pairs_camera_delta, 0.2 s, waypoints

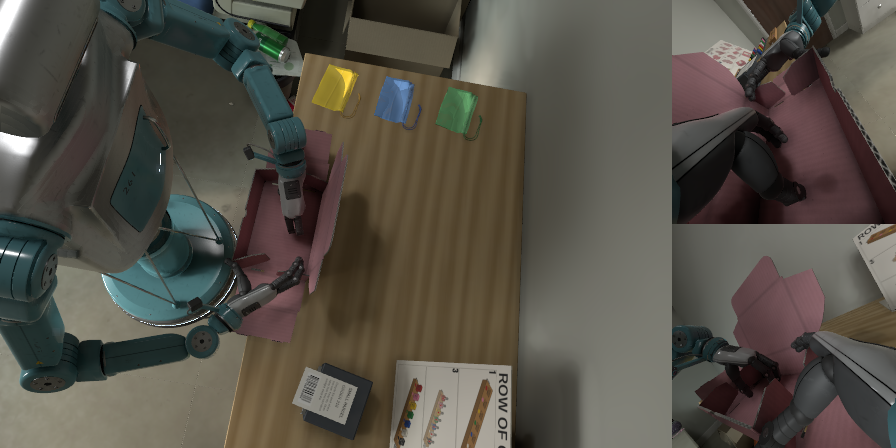R -157 73 1079, 8 -86 51, 99 2 -12, 96, tips 13 -36 106, 21 125 112, 9 127 112. L -108 -23 1159, -7 31 95, -21 -93 29, 65, tips 10 -4 123, 20 -83 125, 4 -85 125. Base. Camera 1919, 8 -30 -95

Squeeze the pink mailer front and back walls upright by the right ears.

R: position x=+1 y=+2 z=+2 rotation rx=+1.2 ry=-2.3 rz=+0.3 thumb thumb_x=+2 thumb_y=+4 thumb_z=+3 index index_x=+0 index_y=-2 index_z=+0 middle middle_x=-4 middle_y=-1 middle_z=-1 | L: position x=-5 y=+3 z=+11 rotation rx=+0.5 ry=-0.8 rz=+0.3 grip=-2 thumb thumb_x=+5 thumb_y=-6 thumb_z=+1 index index_x=+1 index_y=-4 index_z=+1 middle middle_x=+0 middle_y=-1 middle_z=+0 | base forward=+0 left=+0 turn_left=+0.0
